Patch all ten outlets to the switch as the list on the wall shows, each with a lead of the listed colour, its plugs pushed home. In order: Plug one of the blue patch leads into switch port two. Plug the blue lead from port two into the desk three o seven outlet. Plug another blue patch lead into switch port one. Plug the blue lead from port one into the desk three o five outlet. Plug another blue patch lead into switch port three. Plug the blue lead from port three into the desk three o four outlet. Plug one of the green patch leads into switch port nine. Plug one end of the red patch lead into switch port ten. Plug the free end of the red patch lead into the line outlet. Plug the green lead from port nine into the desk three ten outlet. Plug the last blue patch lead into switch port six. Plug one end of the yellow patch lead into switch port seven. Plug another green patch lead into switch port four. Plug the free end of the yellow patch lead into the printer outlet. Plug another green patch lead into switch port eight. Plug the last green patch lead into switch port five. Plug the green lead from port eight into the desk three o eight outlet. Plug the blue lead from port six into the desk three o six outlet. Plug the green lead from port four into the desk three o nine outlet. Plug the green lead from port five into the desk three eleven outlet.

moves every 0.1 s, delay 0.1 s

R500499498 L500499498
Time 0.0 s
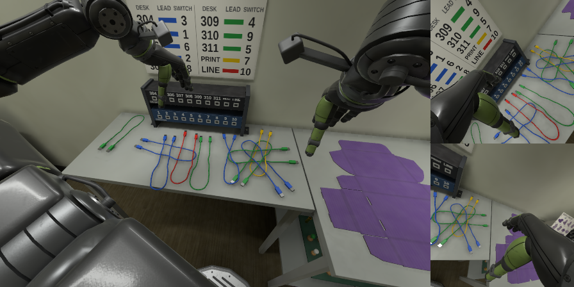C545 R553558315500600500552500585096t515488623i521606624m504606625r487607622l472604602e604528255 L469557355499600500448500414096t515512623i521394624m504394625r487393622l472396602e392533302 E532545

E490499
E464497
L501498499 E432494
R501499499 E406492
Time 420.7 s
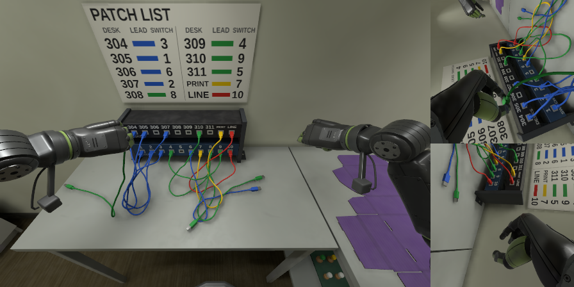C542 R575587347532571563411500545015t515526624i515568625m506543575r490540566l479539560e617598261 L437577337485553583401499483003t515467624i516442626m507455563r490457556l478458551e369572248 E500542

L545517509496511499500
L538520510496509499500
L529523512497506499500
L519525513498504499500
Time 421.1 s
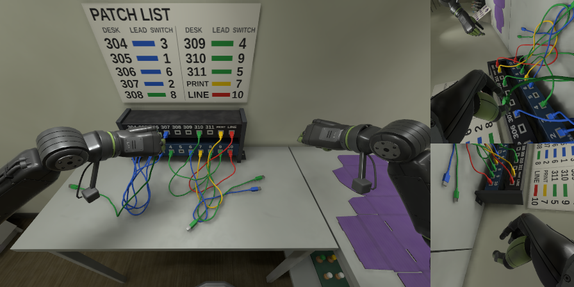C542 R575587347532571563411500545015t515526624i515568625m506543575r490540566l479539560e616598261 L455587342498559581400500498003t515467624i516442626m507455563r490457556l478458551e379585263 E500542

L512526513499503500500
L506525512500502500500
L503524512
L502524512
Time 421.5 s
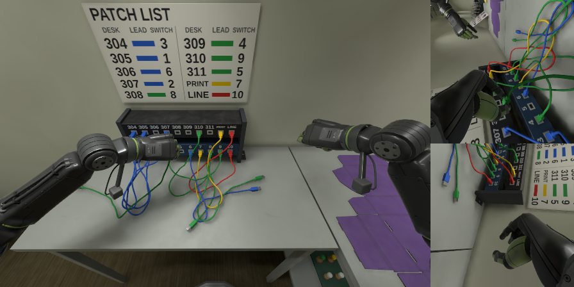C542 R575587347532571563411500545015t515526624i515568625m506543575r490540566l479539560e616598261 L460600349501560580400500502003t515467624i516442626m507455563r490457556l478458551e383592266 E500542

L500523512
L500524512
L501524512
L501524512
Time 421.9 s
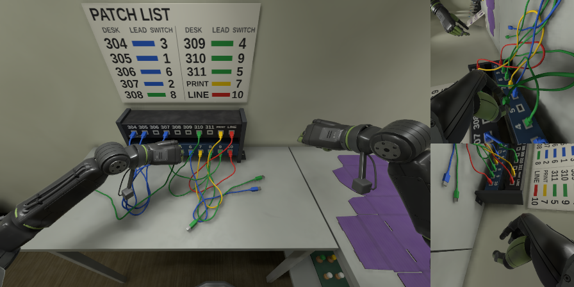C542 R575587347532571563411500545015t515526624i515568625m506543575r490540566l479539560e616598261 L460610354501560580400500502003t515467624i516442626m507455563r490457556l478458551e386596266 E500542

L500522511
L500512506
L500503501
hold
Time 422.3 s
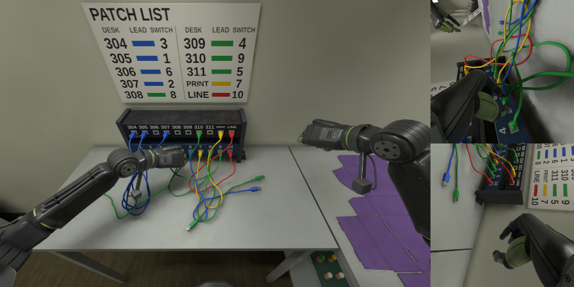C542 R575587347532571563411500545015t515526624i515568625m506543575r490540566l479539560e616598261 L460618358501560580400500502003t515467624i516442626m507455563r490457556l478458551e388598266 E500542

hold
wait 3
L499498500
hold
hold
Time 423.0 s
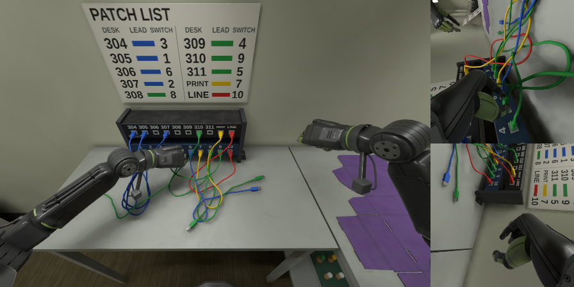C542 R575587347532571563411500545015t515526624i515568625m506543575r490540566l479539560e616598261 L460618358501560580400500502003t515467624i516442626m507455563r490457556l478458551e388598267 E500542

hold
L500500502497497500500i501508498
L500501506495495500500t500492498i501507498m500500501r500500501l500500501
L500500507495495500500t500493498m500501502
L500501506497497500500t500494498i501507498r500501502l501501502
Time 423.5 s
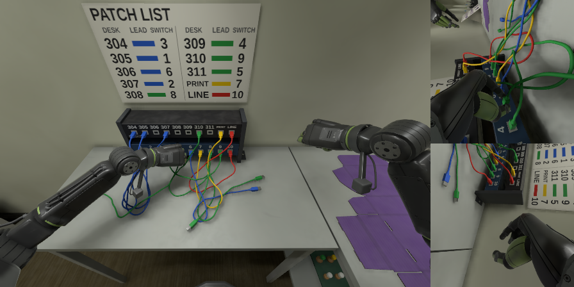C542 R575587347532571563411500545015t515526624i515568625m506543575r490540566l479539560e616598261 L460618360498564577400500497003t515466624i516442626m507455563r490457556l478458551e390599269 E500542

L500500504499499500500t501494498m500501502
L500499503i501506498r500501502
L500498504m500500502l500500501
L500499504t501494499
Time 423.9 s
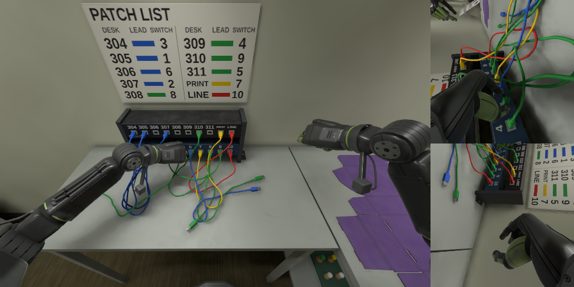C542 R575587347532571563411500545015t515526624i515568625m506543575r490540566l479539560e616598261 L460619362496566575400500495003t515467624i516442626m507456566r490458559l479459553e391599271 E500542

Lt501495499r500500501l500500501
Lt501494498
Lt500493498i501507498
Lt500492498i501508498m500500499r500500499l500500499
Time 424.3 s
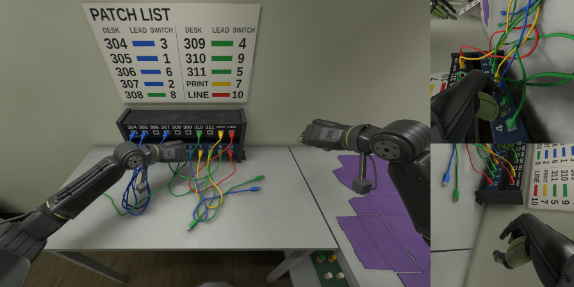C542 R575587347532571563411500545015t515526624i515568625m506543575r490540566l479539560e616598261 L460619363496566575400500495003t516467624i516442626m507456567r490458560l478459554e391599272 E500542

Lt501489497i502511497
L498498503500499500500t501484495i503516494m500500498r500499498
L498498506t501481493i503519492m500499498r500499498l500499498
L498498508501499500500t501480493i503520492m500499498
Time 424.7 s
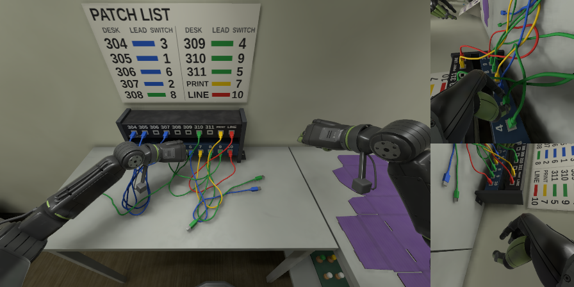C542 R575587347532571563411500545015t515526624i515568625m506543575r490540566l479539560e616598261 L460619364496566575400500495002t516466624i517443626m507456565r490458558l478459553e392599272 E500542

L498498508m500499498r500499498
Lt501481493
hold
L498499505
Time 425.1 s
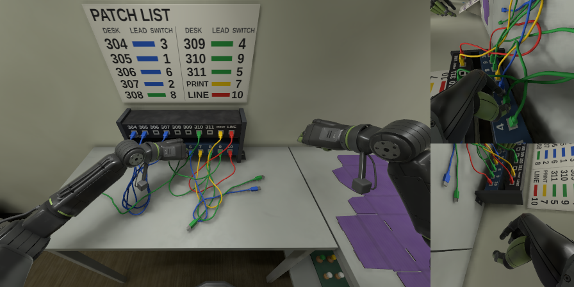C542 R575587347532570563411500545015t515526624i515568625m506543575r490540566l479539560e616598261 L460619366496566575400500494002t517466624i517443626m507455563r490457556l478458551e392599273 E500542

hold
L498499504t499486495i501515494
L498499502t499495499i500505499
L499499499t500501500i500499500
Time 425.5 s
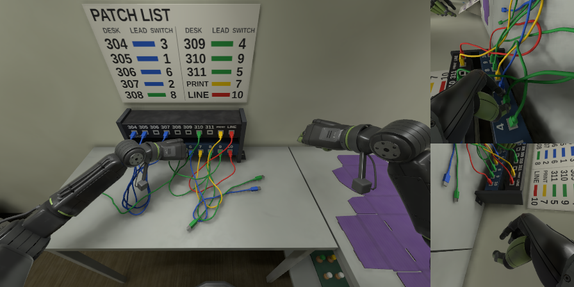C542 R575587347532571563411500545015t515526624i515568625m506543575r490540566l479539560e616598261 L460619365496566575400500494002t517466624i516442626m507455563r490457556l478458551e392599273 E500542

L499498499t500503500i501497500
L499499499t500504500i500497500
L499500494503501500500
L499501488506502500500t500501500i500499500
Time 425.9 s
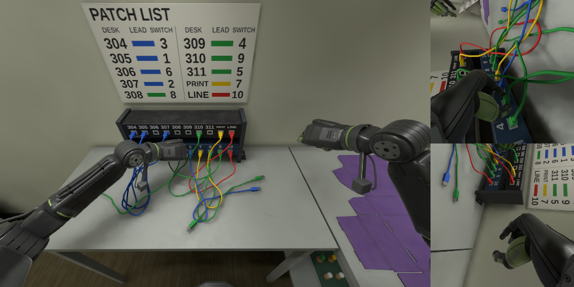C542 R575587347532571563411500545015t515526624i515568625m506543575r490540566l479539560e616598261 L460618365496565576400500494007t517469624i517439626m507455563r490457556l478458551e391599271 E500542

L499501485507502500500t500499500i500497499m500501503r500502502l500501502
L499501486506502500500t499499500i499498499m500502504r500502503l501502503
L499501491504501500500m500501505r500502503
Li499500500r500501506l501502503
